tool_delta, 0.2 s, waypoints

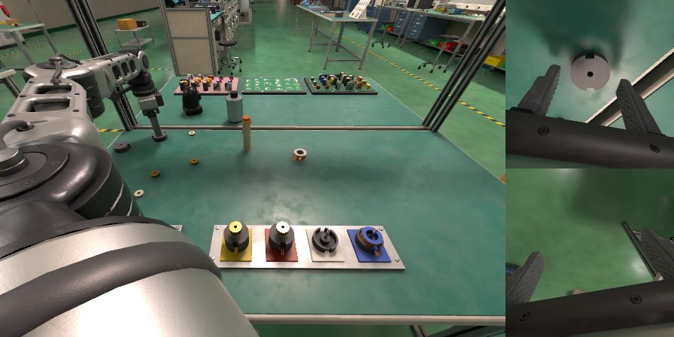R 435 124 -261, 0 100 1, -50 -1 87, 110. L -330 363 624, 0 100 0, -46 0 89, 65. Base. Head 49 41. Camera 406, 0 66 75, 100 0 0

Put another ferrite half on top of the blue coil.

R500500500 L498501518 B500500500
